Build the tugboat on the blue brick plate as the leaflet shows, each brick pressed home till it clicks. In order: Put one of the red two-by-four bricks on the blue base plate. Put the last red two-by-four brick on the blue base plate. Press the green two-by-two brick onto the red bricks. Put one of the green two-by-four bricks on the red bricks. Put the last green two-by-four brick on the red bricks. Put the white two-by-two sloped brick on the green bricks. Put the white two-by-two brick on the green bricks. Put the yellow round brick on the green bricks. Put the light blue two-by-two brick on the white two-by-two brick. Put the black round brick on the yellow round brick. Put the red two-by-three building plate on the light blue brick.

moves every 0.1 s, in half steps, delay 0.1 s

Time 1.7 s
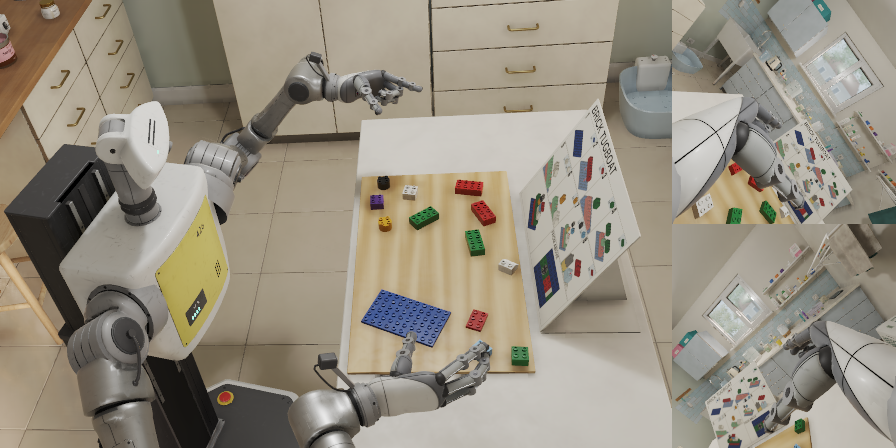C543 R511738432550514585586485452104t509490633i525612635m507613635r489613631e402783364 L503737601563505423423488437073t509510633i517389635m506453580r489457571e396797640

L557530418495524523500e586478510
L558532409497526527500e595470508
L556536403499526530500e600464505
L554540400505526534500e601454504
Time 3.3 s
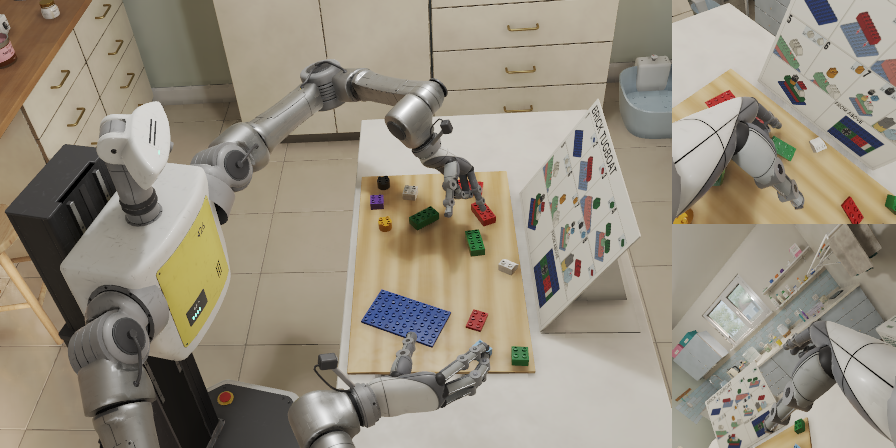C543 R511738432550514585586485452104t509490633i525612635m507613635r489613631e402783364 L534777552518570431439453436073t509510633i517389635m506453580r489457571e458745639

L504516556533480491500e501426494
L503512566527480490500e490438500
L501506573525480490500e484444502
L496504577523480491500e483448500
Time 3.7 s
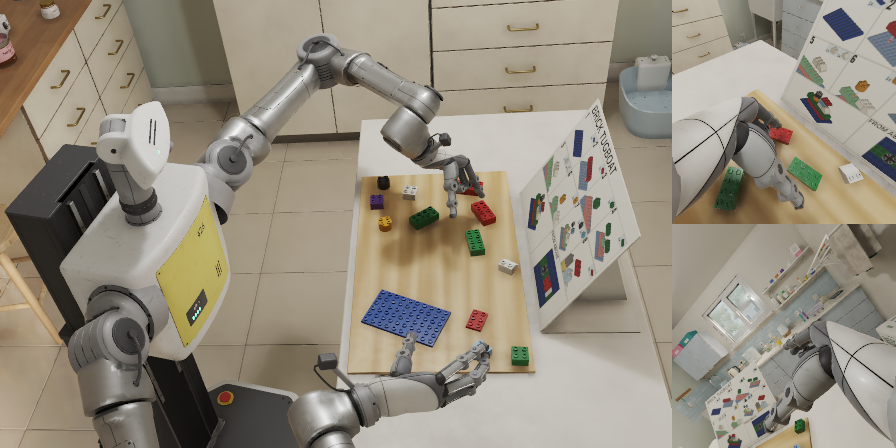C543 R511738432550514585586485452104t509490633i525612635m507613635r489613631e402783364 L536782564532582452446474420073t509510633i517389635m506453580r489457571e457729639

L494500578520478490500e481456501
L492498575517480490500e476466508
L489498570513482491500e476472505
L488498565511482492500e477476506
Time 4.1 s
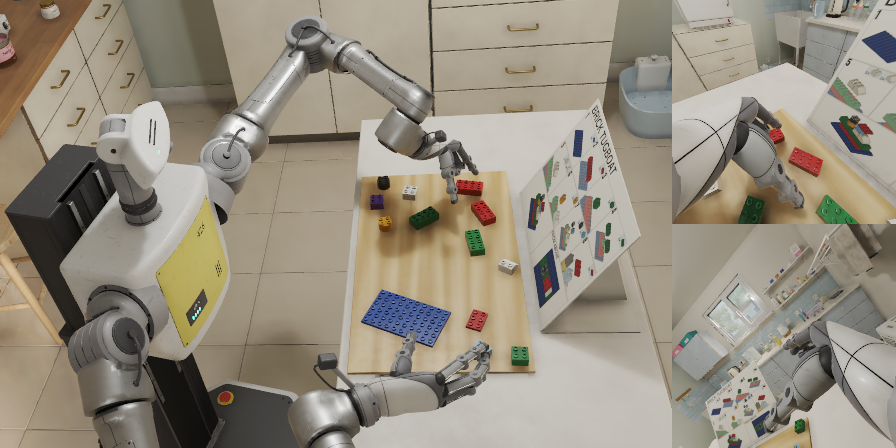C543 R511738432550514585586485452104t509490633i525612635m507613635r489613631e402783364 L536782581544585469457489410073t509510633i517389635m506453580r489457571e452719640

L486498557509484491500e481480504
L486498549507486493500
L488498541506488495500
L486498532505492496500
